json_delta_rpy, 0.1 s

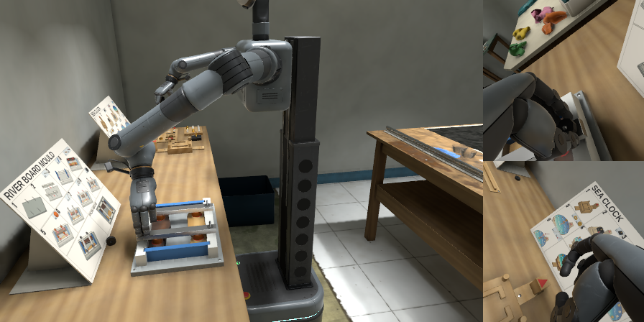R 459 -420 214, 0 1 -100, 83 55 1, 11, tips 17 27 108, 26 65 109, 6 44 75, -13 40 66. L 481 500 81, 1 0 -100, 15 -99 0, 16, tips 19 -28 123, 25 -62 126, 6 -60 124, -14 -42 56. Base. Camera 318 1348 590, -13 -92 -36, -99 14 -2

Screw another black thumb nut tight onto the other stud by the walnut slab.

{"right": {"grip": 0.12}, "left": {"position": {"x": 0.3, "y": -0.3, "z": 0.0}, "rotation": {"roll": 0.0, "pitch": 0.0, "yaw": -1.3}, "grip": 0.02}}
